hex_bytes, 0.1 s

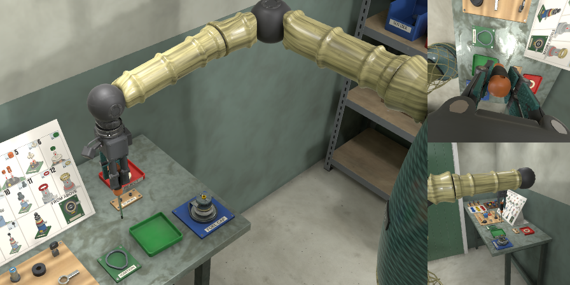R -213 966 1003, 2 100 0, -55 1 83, 31. Camera 1201, 3 64 76, 100 -4 0

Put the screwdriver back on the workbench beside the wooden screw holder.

9148578478017FD77ECE2
